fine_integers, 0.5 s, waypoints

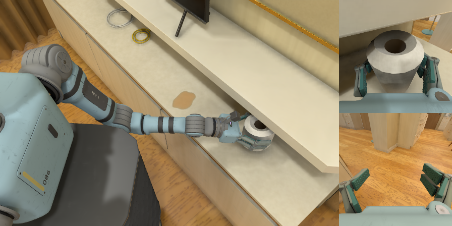R 301 -307 45, 90 -33 -29, -32 -94 7, 120. L 605 278 78, 93 16 -33, 17 -98 0, 89. Camera 435 -254 978, -13 54 -83, 99 11 -8
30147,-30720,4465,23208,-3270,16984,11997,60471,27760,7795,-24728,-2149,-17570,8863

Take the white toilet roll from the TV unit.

30134,-30712,4469,23208,-3269,16979,11999,50859,32334,7810,-24017,-3402,-17222,7997
